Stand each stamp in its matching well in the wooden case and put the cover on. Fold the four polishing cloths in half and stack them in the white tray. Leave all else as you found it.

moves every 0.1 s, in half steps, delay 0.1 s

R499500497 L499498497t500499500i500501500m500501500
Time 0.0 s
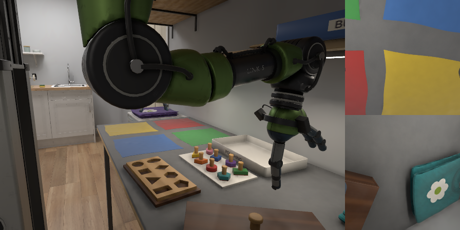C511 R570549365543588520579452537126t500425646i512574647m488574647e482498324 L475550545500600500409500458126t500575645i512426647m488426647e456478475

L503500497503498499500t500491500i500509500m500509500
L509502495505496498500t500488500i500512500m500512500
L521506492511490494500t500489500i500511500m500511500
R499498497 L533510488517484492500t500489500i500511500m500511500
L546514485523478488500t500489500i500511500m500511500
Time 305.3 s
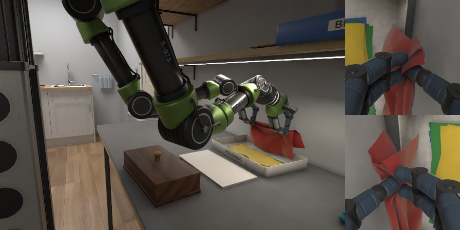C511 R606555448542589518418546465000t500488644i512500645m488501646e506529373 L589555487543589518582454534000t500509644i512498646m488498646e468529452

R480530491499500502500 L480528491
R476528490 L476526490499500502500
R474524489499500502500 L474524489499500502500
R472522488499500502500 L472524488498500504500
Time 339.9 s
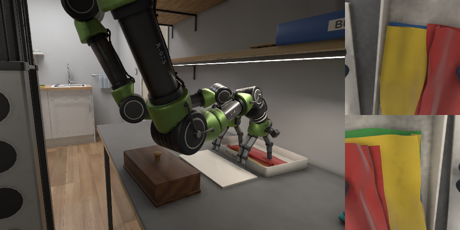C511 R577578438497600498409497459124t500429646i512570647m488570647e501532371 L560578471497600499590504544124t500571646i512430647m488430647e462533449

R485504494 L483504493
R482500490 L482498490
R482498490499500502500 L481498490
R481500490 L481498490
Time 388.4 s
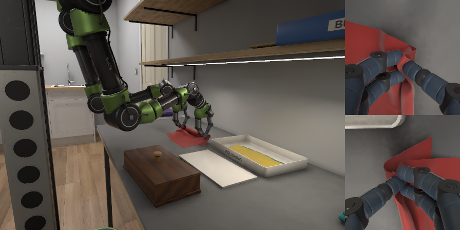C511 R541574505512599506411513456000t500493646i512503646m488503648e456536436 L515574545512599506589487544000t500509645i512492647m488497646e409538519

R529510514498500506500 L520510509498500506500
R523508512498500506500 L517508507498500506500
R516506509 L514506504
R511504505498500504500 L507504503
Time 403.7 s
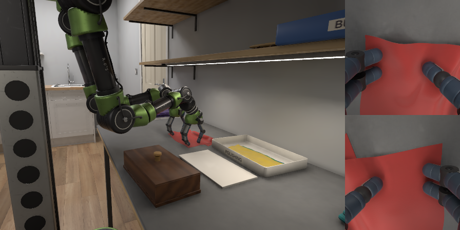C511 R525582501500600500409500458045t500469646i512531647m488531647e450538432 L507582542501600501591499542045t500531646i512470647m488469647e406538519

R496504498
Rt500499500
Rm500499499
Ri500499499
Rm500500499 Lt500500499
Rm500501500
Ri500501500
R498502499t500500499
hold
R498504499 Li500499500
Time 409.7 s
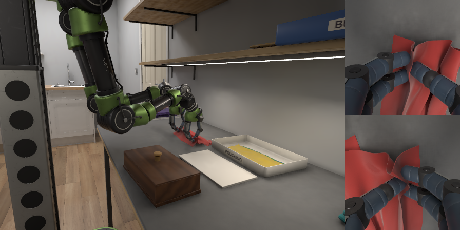C511 R525577501502600501409502458000t500496645i512507645m488506647e450538431 L507577542502600501591498542000t500516643i512500645m488502645e406538519

R506464501506502485500 L498462499505502487500
R506464501506502485500 L498464499506502485500
R506464501506500485500 L498464499506500485500
R504462500505500487500 L498464499506500485500
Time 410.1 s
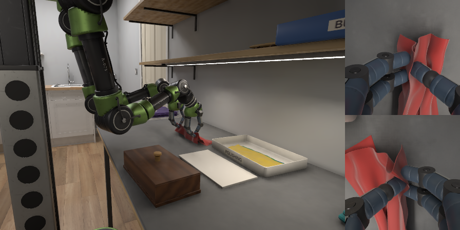C511 R527571501509600504409510459000t500496645i512507645m488506647e448539430 L507571542509600504591490541000t500516643i512500645m488502645e403539518

R502464501505500487500 L500462500505500487500
R502462501506500485500 L498464499505500487500
R500464500507500483500 L499464497506500485500
R500462500509500484500 L497464497507500483500
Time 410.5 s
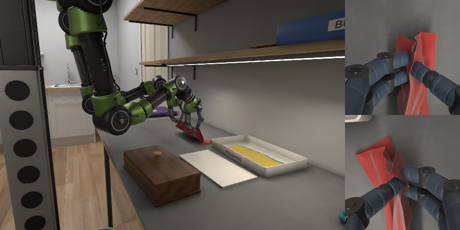C511 R527565501517598507410518460000t500496644i512507645m488506647e447539429 L507565542516598507590482541000t500516643i512500645m488502645e400539517

R499462497509500484500 L496464498508500482500
R497462497507500483500 L496464498507500483500
R496462498507500483500 L498464499507500483500
R496464498507500483500 L498464499507500483500
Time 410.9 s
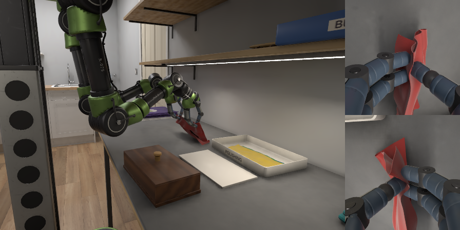C511 R528559501526596512413528461000t500496644i512507646m488506647e444539426 L507559541526596511587472540000t500516643i512500645m488502645e396540517

R498464499506500485500 L498464499507500483500
R498464499506500485500 L496464498506500485500
R496462498506500485500 L496462498506500485500
R496462498507500483500 L496464498506500485500
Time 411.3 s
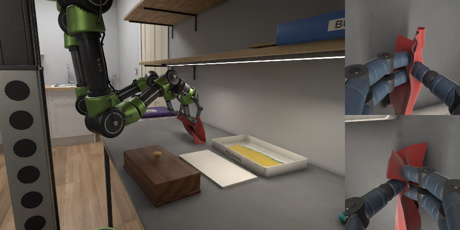C511 R528553501534593515415537462000t500496644i512507646m488506647e442540424 L507554542534593515585463538000t500516643i512500644m488502645e393540516

R497466497506500485500 L496468498506500485500
R499472497505500487500 L498474499505500487500
R499480497504500491500 L498480499506500492500
R498486499 L500486500
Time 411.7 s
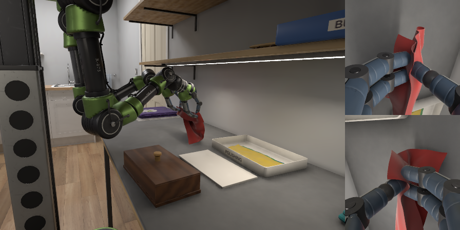C511 R528548501541589518419545463000t500496644i512507646m488506647e441540423 L507548541541589518581455537000t500516643i512500644m488502645e391540516

L498490499502500496500
R498494499501500498500
L497498501
R498498499
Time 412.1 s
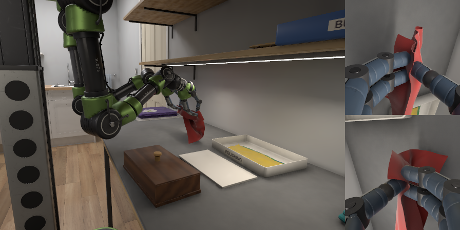C511 R528546501543588519419547463000t500496644i512507646m488506647e440540422 L507547541543588519581453536000t500516643i512500644m488502645e390540516

hold
hold
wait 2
R500502500499500502500 L500502500499500502500
R502508501498500504500 L502506501498500504500
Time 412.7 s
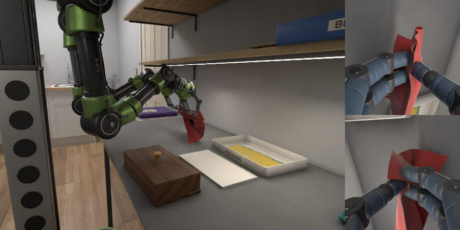C511 R528546501543588519420547463000t500496644i512507646m488506647e440540422 L507547542543588519581453536000t500516643i512500644m488502645e390540516

R506516502497500507500 L506516502497498507500
R509524504495500511500 L507522503495498511500
R511530505494498515500 L509530504494498515500
R511534505493498517500 L509534504493498517500
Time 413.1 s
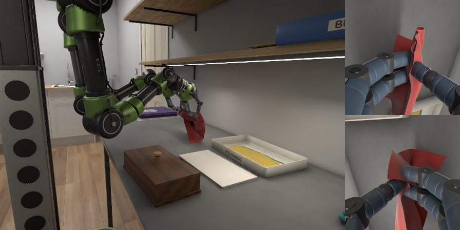C511 R529550502538591517417541462000t500496644i512507646m488506647e442540425 L508551542538591517583459538000t500516643i512500644m488502645e394540516

R510536502493498517500 L506536502493500517500
R504536500494500515500 L502536501494500515500
R498538499494500515500 L496536498494500515500
R494536498495500513500 L494536498495500513500
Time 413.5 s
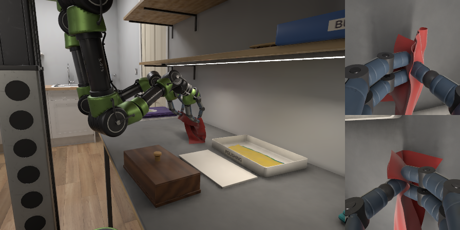C511 R530556503529595514414532460000t500496644i512507646m488506647e445539427 L509557542529595513586468540000t500516643i512500644m488502645e397540517

R493538497495500513500 L493536497495500513500
R493538495495500513500 L492538494495500513500
R492538494495500513500 L492536494495500513500
R490538493495500513500 L489536495495500513500
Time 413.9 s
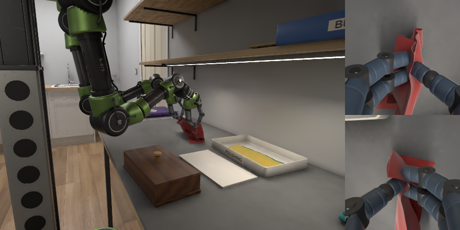C511 R529563502522597511412524459000t500496644i512507646m488506647e446539428 L508563542522597510588476541000t500516643i512500644m488502645e399540517

R488538493495500513500 L487536495495500511500
R485536494495500513500 L485536494495500511500
R485536494495500511500 L483536493495500511500
R483534493495500511500 L484534491495500511500
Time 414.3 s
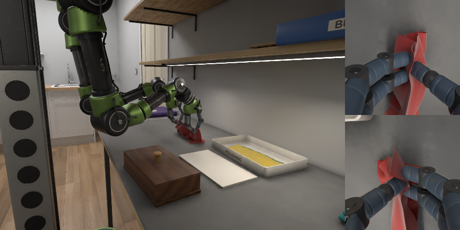C511 R527569501515599507411517459000t500496644i512507646m488506647e446539428 L506570541516599508589483541000t500516643i512500644m488502645e399540517

R482534490495500511500 L482534490495500511500
R481534490495500511500 L482532490493500510500
R481534490495500511500 L480532491493500510500
R481534490493500510500 L480530491495498511500
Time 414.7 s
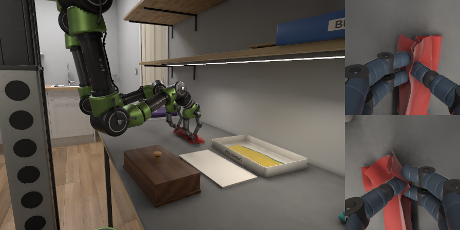C511 R524575500509599505410510458000t500496644i512507645m488506647e446539427 L503575539509599504590490542000t500516643i512500644m488502645e398540517

R482530490494500508500 L480528491495500511500
R484524491496500509500 L484522491496500509500
R488518493 L487518495
R492512494498500504500 L491512496498500504500
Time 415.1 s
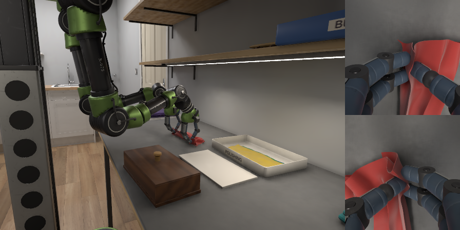C511 R521580498504600502409504458000t500496644i512507645m488506647e445539427 L500580538504600502591496542000t500516643i512500644m488502645e398540517

R494506498499500502500
hold
hold
hold
R499496497 L498496499
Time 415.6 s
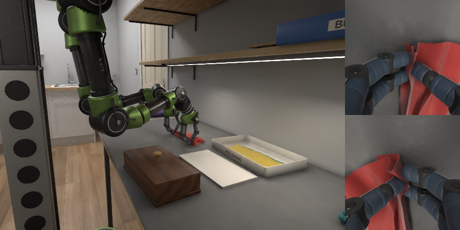C511 R521581498503600502409503458000t500496644i512507645m488506647e445539427 L500580538503600502591496542000t500516643i512500644m488502645e398540517

R497492497499500502500 L497494497499500502500
R495486496 L495488496
R494480498498500504500 L493482495498500504500
R493476497497500503500 L493476497498500504500
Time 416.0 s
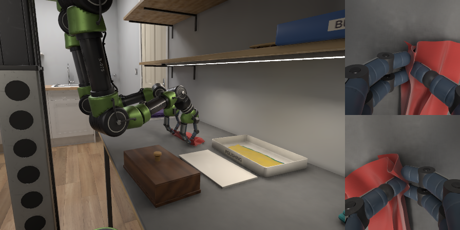C511 R520579498502600501409502458000t500496644i512507645m488506647e445539427 L499579537502600501591497542000t500516643i512500644m488502645e398540517

R491474496497500503500 L493474497498500506500
R492474494496500505500 L491474496498500506500
R490474493498500506500 L489474495498498506500
R486480492498500506500 L486480492498498506500
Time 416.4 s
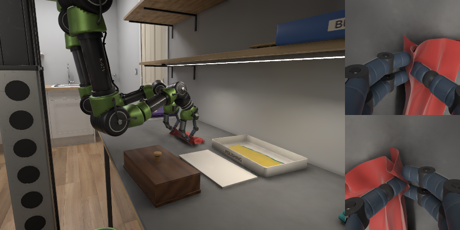C511 R519575497500600500409499458000t500496644i512507645m488506647e446539428 L498575537499600500591501542000t500516643i512500644m488502645e399539517

R482486490 L482486490
R481498490498500504500 L482498490498500504500
R482508490498500504500 L483508493
R491516496 L491518496
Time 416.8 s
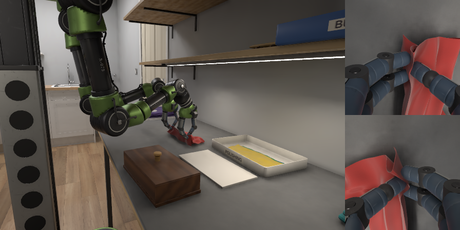C511 R516574496497600499409497458000t500496644i512507645m488506647e445539427 L496574535497600499590503542000t500516643i512500644m488502645e398540517

R500520500 L500522500499500502500
R507522503 L507522503
R511522505 L512520507
R515518506501500498500 L514518508501500498500
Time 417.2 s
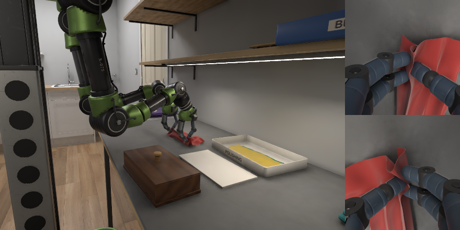C511 R517577496497600498409496458000t500496644i512507645m488506647e446539427 L496578536496600499590504542000t500516643i512500644m488502645e399540517

R517516507 L514516508
R517512507502500496500 L514514508
R515512506 L512510507501500498500
R511508505 L511508505
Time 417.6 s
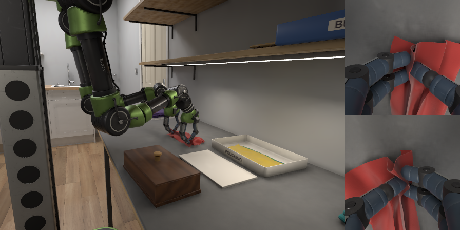C511 R520580497498600499409497458000t500496644i512507645m488506647e447539429 L499580537497600499591503542000t500516643i512500644m488502645e400539517

L507504503
R504502502
L499502502
hold
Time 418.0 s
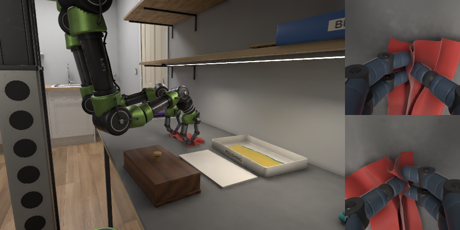C511 R521581498498600499409498458000t500496644i512507645m488506647e447539429 L500581538498600499591502542000t500516643i512500644m488502645e401539518

hold
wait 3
Lt500484493i500510494m500512493
L498496499t500496498i500494500m500495499
Lt500510502i500481502m500479501
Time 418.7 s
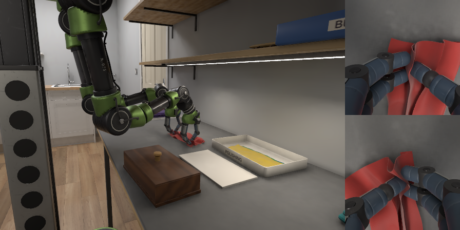C511 R521581498498600499409498458000t500496644i512507645m488506647e447539429 L500581538498600499591502542000t500516643i512500644m488501646e401539518

L498494499t500516502i500475502m500475501
L500492500t500518503i500476502m500477501
L500490500t500510501i500482500m500482500
L501486498i500491500m500489500
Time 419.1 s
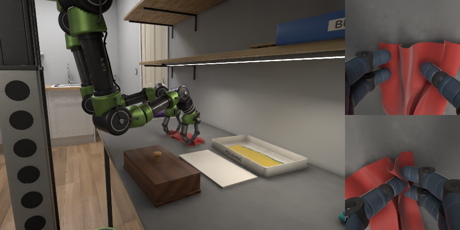C511 R521581498498600499409498458000t500496644i512507645m488506647e447539429 L500580538498600499591502542037t500530645i512476647m488478646e401539518

L499486497
L499482497
L498482499t500499500m500499500
L498480499
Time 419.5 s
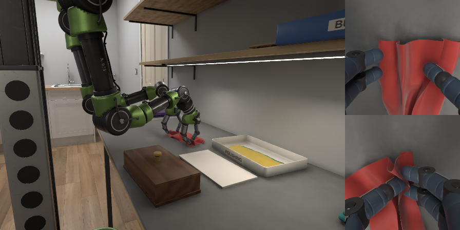C511 R521581498498600499409498458000t500496644i512507645m488506647e447539429 L500578538498600499591502542045t500532645i512470646m488469646e402539518

L498482499
L498482499
L498484499
L498486499
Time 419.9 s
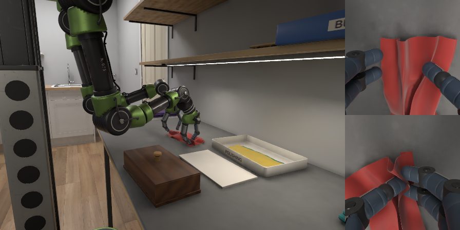C511 R521581498498600499409498458000t500496644i512507645m488506647e447539429 L500575538498600499591502542045t500531645i512470646m488469646e402539518

L498488499
hold
hold
hold
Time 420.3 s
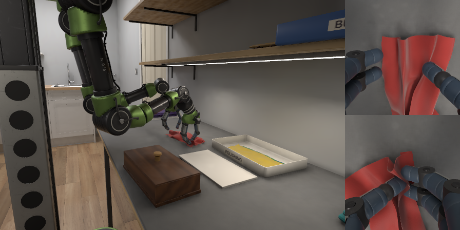C511 R521581498498600499409498458000t500496644i512507645m488506647e447539429 L500574538498600499591502542045t500531645i512470646m488469646e403539518

hold
L502498501502500496500t500509500i500491500m500492500
L506498501t500517500i500482500m500483500
L508498501502500494500t500524500i500475500m500476500
L510500502502500494500t500525500i500475500m500475500
L509500504502500494500t500519500i500481500m500480500
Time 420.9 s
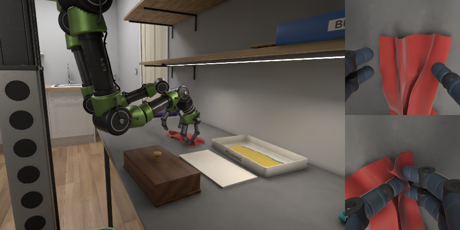C511 R521581498498600499409498458000t500496644i512507645m488506647e447539429 L501573538500600500591500542081t500550646i512451647m488452647e403539518

L509498504502500494500
L509498504502500494500
L510498502502500494500
L510498502502500494500
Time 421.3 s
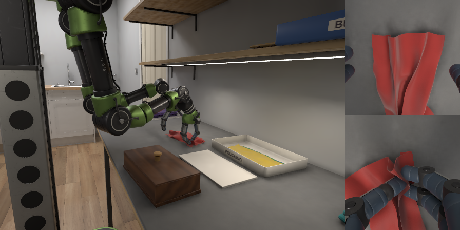C511 R521581498498600499409498458000t500496644i512507645m488506647e447539429 L503573539503600501591497542111t500564646i512437647m488436647e403539518

L510498502502500494500
L510498502502500494500
L510498502502500494500
L510498502502500494500
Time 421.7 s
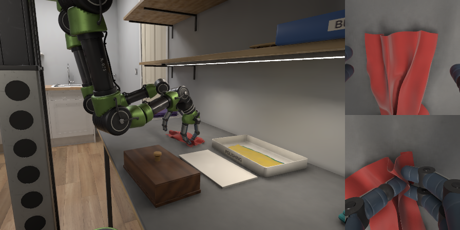C511 R521581498498600499409498458000t500496644i512507645m488506647e447539429 L505573539505600502590494542111t500565646i512437647m488436647e403539518

L509498504502500494500
L509498504502500494500
L509498504502500494500
L510498502502500494500
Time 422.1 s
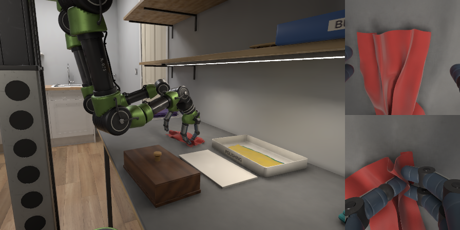C511 R521581498498600499409498458000t500496644i512507645m488506647e447539429 L507573540509600504590491542111t500565646i512437647m488436647e403539518

L510498502502500494500
L510498502503500493500
L508498501
L506504502
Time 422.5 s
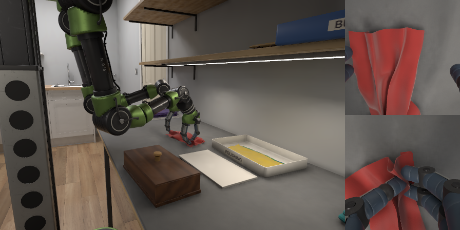C511 R521581498498600499409498458000t500496644i512507645m488506647e447539429 L509573541511599505590488542111t500565646i512437647m488436647e403539518

L502510501
L500516500501500498500
L498518499
L498518499
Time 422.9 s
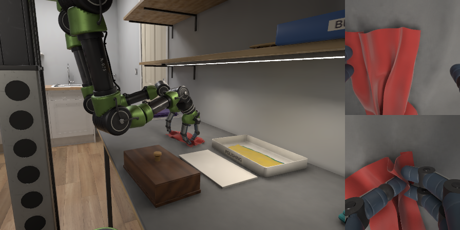C511 R521581498498600499409498458000t500496644i512507645m488506647e447539429 L509575541513599506590486542111t500565646i512437647m488436647e402539518

L498518499
L498516499
L498512499
hold
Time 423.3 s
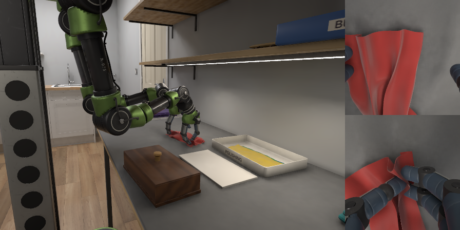C511 R521581498498600499409498458000t500496644i512507645m488506647e447539429 L510578541513599506590486542111t500565646i512437647m488436647e402539518

hold
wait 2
L498500499
L498502499
L498504499
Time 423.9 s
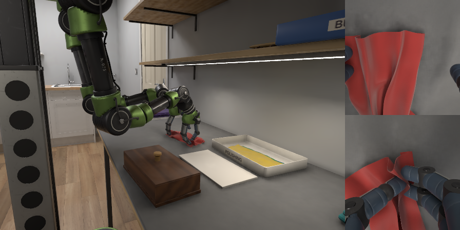C511 R521581498498600499409498458000t500496644i512507645m488506647e447539429 L510579541513599506590486542111t500565646i512437647m488436647e402539518

L500504500
hold
L500502500
L498502499
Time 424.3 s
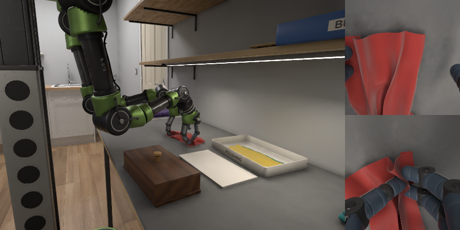C511 R521581498498600499409498458000t500496644i512507645m488506647e447539429 L510579541513599506590486542111t500565646i512437647m488436647e402539518

L498504499
hold
Li500499500
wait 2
R498496499 L493502495
R498492499 L490502493
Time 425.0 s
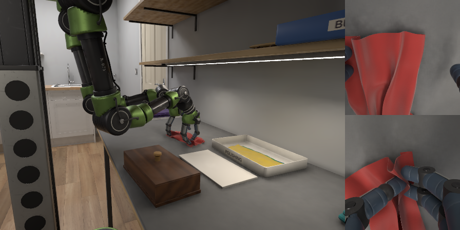C511 R521581498498600499409498458000t500496644i512507645m488506647e447539429 L510580541513599506590486542112t500565646i512436647m488436647e402539518

R498488499 L482502490m500501500
R496486498 L480504491i500498499
R493484497 L476504490
R487484495 L474504489i500496499
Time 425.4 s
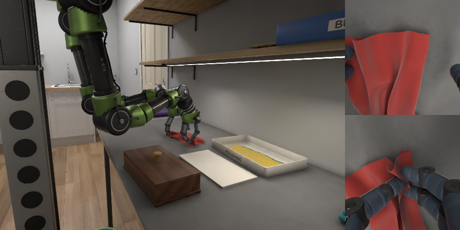C511 R521579498498600499409498458000t500496644i512507645m488506647e447539429 L508580540513599506590486542110t500565646i512439647m488437647e400539517

R482482492 L473502486m500499500
R477482488 L471502486i500496499
R475486487 L469502485m500497499
R471490486 L469502487m500496499
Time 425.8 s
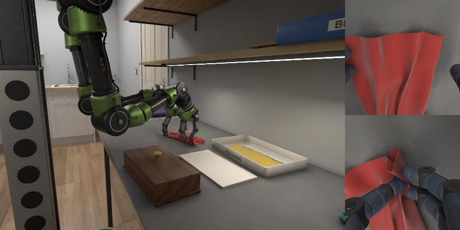C511 R518577497498600499409498458000t500496644i512507645m488506647e446539427 L504580538513599505590486542111t500565646i512435646m488439647e395540516

R471496486 L467502486i500501500
R469496485 L468502484
R469500485 L468502484i500502501m500496500
R469498485 L468502484m500496500
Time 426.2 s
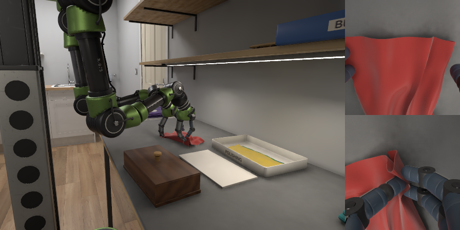C511 R514576494498600499409498458000t500496644i512507645m488506647e442540424 L499580536513599505590486542111t500565646i512435646m488437647e390540516

R469500485 L467502486m500495500
R470498483 L465504485m500496499
R469500485 L466504483i500499500
R469498485 L466504483
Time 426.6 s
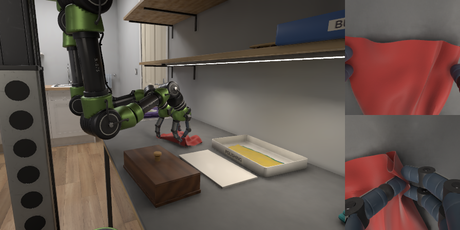C511 R509576492498600499409498458000t500496644i512507645m488506647e439540421 L494580534513599505590486542111t500565646i512438647m488435647e385540515

R469500485 L468504484m500500499
R471498486 L467504486i500495499m500502500
R471500486 L469504487i500494499m500503501
R473500486 L469504487i500493499
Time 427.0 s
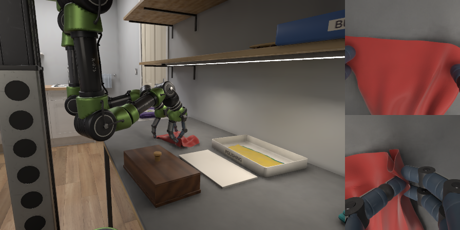C511 R504576489498600499409498458000t500496644i512507645m488506647e436540417 L489580531513599506590486542111t500565646i512440647m488434646e381540515

R473500486 L471504486
R475500487 L471504486i500493498m500501500
R477498488 L473504486i500493498
R479498489 L474504489i500493498
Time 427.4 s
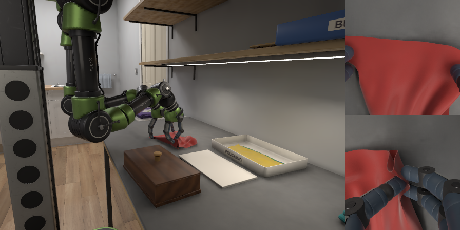C511 R500576487498600499409498458000t500496644i512507645m488506647e434540414 L485580529513599506590486542111t500565646i512437647m488436647e377540515

R480498491 L478504491
R483500493 L482502492
R487500495 L485502494
hold
